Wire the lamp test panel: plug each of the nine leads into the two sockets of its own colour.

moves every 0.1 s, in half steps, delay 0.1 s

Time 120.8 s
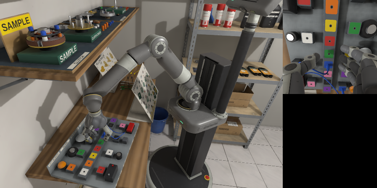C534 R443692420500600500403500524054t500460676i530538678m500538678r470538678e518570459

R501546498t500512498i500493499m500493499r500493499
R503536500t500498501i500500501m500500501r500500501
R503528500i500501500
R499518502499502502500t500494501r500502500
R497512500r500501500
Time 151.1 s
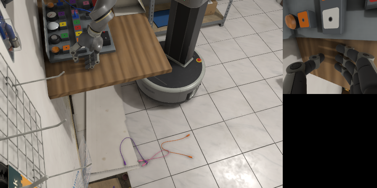C555 R431730452457590488589544515029t500473676i530525678m500525678r470526678e501614533

R503496498500496500500i500501500
R503500494
hold
hold
R505500484
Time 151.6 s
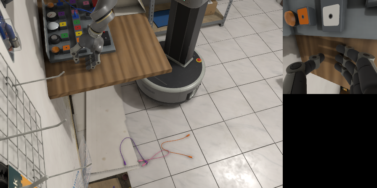C555 R432730451458590487588544517029t500473676i530525678m500525678r470526678e501614533

R510498465
R511488459
R509470467
R509446472
R508426470
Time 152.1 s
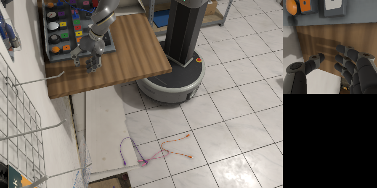C555 R435723442458590487588544517029t500473676i530525678m500525678r470526678e503615529

R508416473
R506418478
R505450488
hold
hold
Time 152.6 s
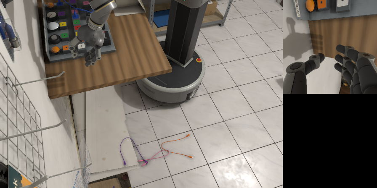C555 R436707437458590487588544517029t500473676i530525678m500525678r470526678e506612529

hold
hold
hold
R498500501
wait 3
R499532526505494502500
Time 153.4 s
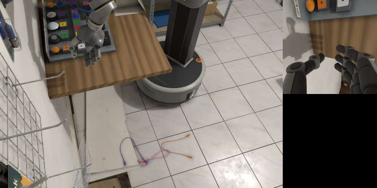C555 R436707437458590487588544517029t500473676i530525678m500525678r470526678e506612529

R499564551508488502500
R498580558505490502500
R499578556
R501566550
R502546540
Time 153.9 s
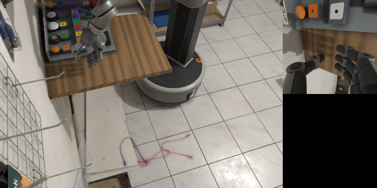C555 R435723449457590488586544524029t500473676i530525678m500525678r470526678e504611533

R500526528
R498514517
R494506522e488498516
R488502536e489490525
R485498547
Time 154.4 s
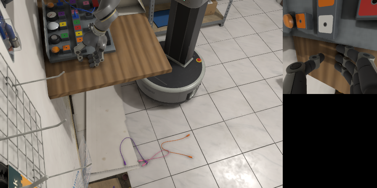C555 R435731457457590488586544524029t500473676i530525678m500525678r470526678e502610535

R482500565
R474502584
R465502598
R461502609509498500500
R458504609i500499500
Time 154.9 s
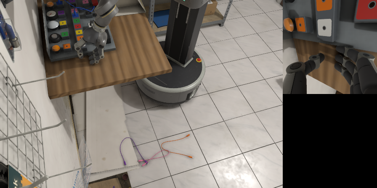C555 R434730462457589486587545521029t500473676i530527678m500525678r470526678e502606540

R460506600
R466508590i500495500
R469508579i500493499
R471508571i500493499
R498498501500500500500t500499500m500501500r500501500 B500500500
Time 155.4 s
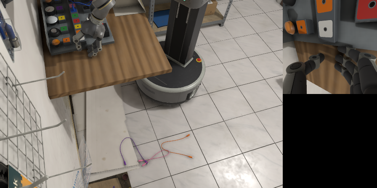C555 R431730473458590486588544520029t500473676i530530679m500525678r470526678e502603546

Ri500492499
hold
Ri500499500
R500500500501494502500
R500500500500496500500i500501500m500499500r500499500
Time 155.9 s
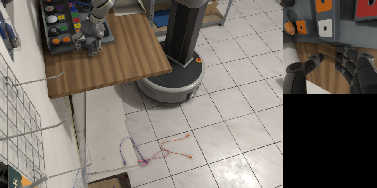C555 R431729474458590486588544519031t500472676i530525678m500526678r470526678e502603546

R499506503
R492508511
R488506523
R483502535
R478504547
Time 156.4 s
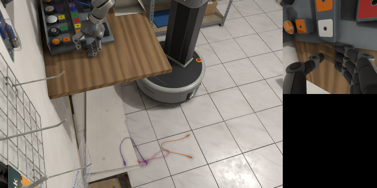C555 R431730474459590484588544520030t500472676i530525678m500525678r470526678e501603547

R471504558
R466506570
R465508572505500502500
R469508571i500496499
Ri500495499
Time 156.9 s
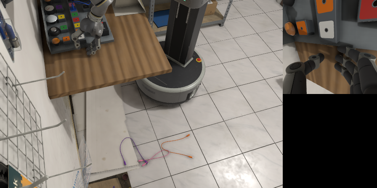C555 R429729476459589482588544516030t500472676i530530679m500525678r470526678e501602550

R473510561i500493499
R479508544i500493499
R488508523i500492499
R491506517
R491506517504494503500i500492499
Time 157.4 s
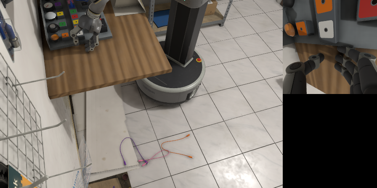C555 R427730482459590485588544517030t500472676i530528678m500525678r470526678e500602551

hold
hold
R494504497i500493499
R501502477
R513488465i500494500
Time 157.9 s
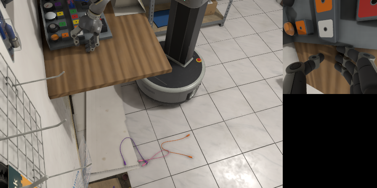C555 R427730482459590485588544518030t500472676i530525678m500525678r470526678e500602550

R529466463i500501500
R543440467i500504501
R553422468i500505500
R559408467
R558410469i500502500
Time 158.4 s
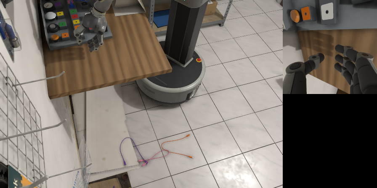C555 R438716472458589485587544520030t500472676i530524678m500525678r470526678e510594550

R536444482
R510482494
hold
hold
Ri500501501m500501500r500501501
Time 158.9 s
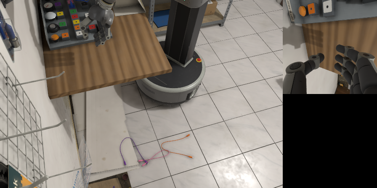C555 R444706469458590485587544520030t500472676i530525678m500525678r470526678e514591552

Rt500491503i500515504m500510503r500515504
Rt500470507i500542505m500530506r500542505
Rt500449504i500575493m500551503r500575493
Rt500444498i500581478m500554498r500581478
Ri500560474m500539494r500560474
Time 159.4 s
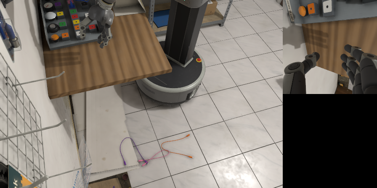C555 R444706469458590485587544520098t500440683i530578681m500562684r470579682e514591552

Rt500476493i500531481
Ri500513490r500512490
hold
R503500498t500502499m500496500
R522496490502500499500t500511500m500488500
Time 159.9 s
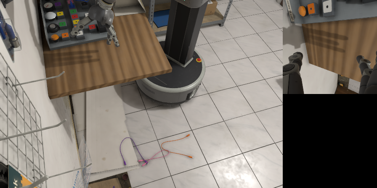C555 R444706469458590485587544520152t500409676i530624657m500590678r470624658e514591552

R546492479t500512500m500488500
R573488463503502496500t500511500m500489500
R593486452505502493500t500508499m500489499
R603484447508502489500t500507500m500489500
R606484445508502489500t500506500m500496500
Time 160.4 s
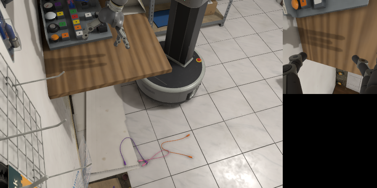C555 R459704461461591487589541520128t500422676i530625657m500574678r470624657e519590548

R606484445509502488500t500507500m500496500
R608482444511504487500t500503500m500499500
R608484444510504485500t500501501i500498502m500488501r500498502
R606484445510502485500t500499499i500501500m500498500r500501500e509522456
R606484445509502488500t500503499e512526452
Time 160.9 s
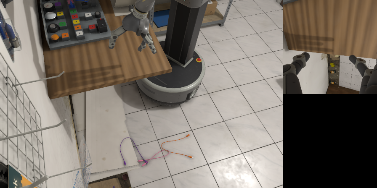C555 R490699446472596496594528520114t500429677i530624657m500566678r470624657e525592537

R606484445509504488500t500507500i500499501m500494500r500499501
R609484445508504486500t500514501i500495505m500480500r500493506
R606484445508502486500t500501500i500501499m500502500r500499500
R603484447508502489500i500502498r500502499
R600486448505502493500t500495499
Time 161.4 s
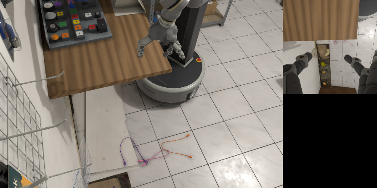C555 R524694430485599507597513520096t500436677i530622659m500555679r470621660e534603520

R586488456504500495500
R565490468503500496500
R534496483
hold
hold
